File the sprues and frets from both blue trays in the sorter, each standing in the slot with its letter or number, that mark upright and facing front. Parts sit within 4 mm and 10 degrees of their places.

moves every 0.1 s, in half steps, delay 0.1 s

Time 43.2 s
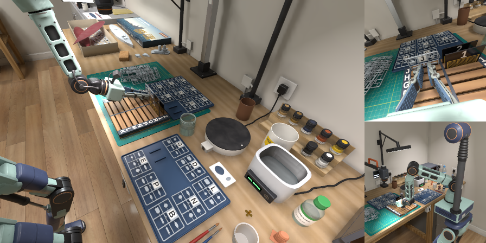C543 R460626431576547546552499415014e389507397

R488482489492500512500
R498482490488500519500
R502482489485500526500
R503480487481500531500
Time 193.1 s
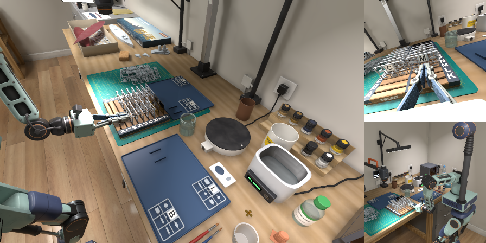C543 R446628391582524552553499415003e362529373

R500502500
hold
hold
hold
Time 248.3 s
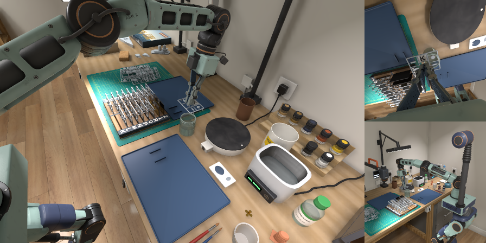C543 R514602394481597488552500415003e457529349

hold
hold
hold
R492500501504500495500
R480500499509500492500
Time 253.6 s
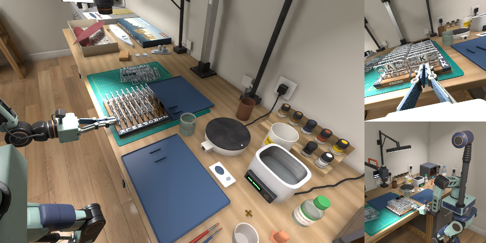C543 R435628385583524551553499415003e353527351

R500502500500500500508
hold
hold
R497500500
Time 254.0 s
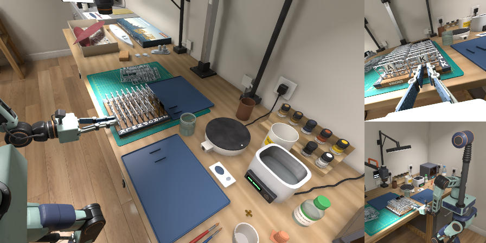C543 R435628384583523551553499415014e353527351

R487494494
R476480485499500502540
R469450478496500507540
R463424476492500512540e521380439
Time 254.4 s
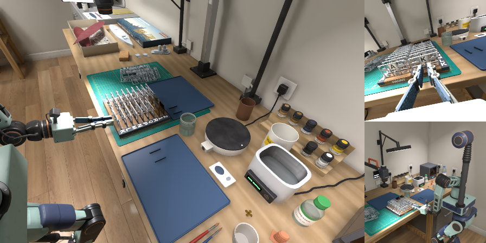C543 R432625382582525551553499415016e352524349

R464410477489500519540e530354407
R470412480483500525500e544348382
R479434485486502522500e555384402
R487458491491502513500e552430439
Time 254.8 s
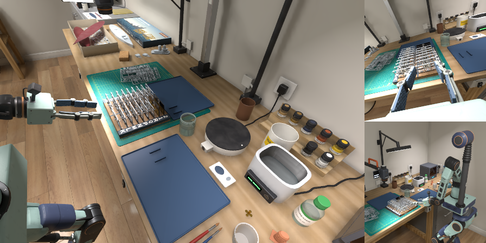C543 R424605377576544548553499415060e362489325

R494478498495500506500
hold
hold
R499500502
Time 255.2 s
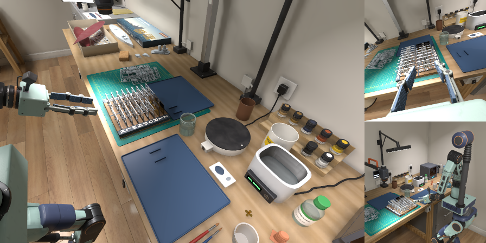C543 R423602377575548547553499416060e367484320

hold
hold
hold
hold
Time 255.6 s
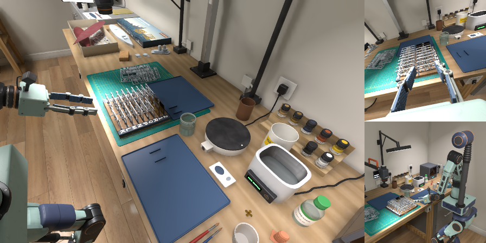C543 R423602377575547547553499415060e366484321

hold
hold
hold
hold
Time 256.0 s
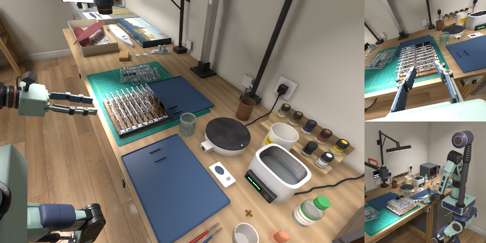C543 R423602377575547547553499415060e366484321

done
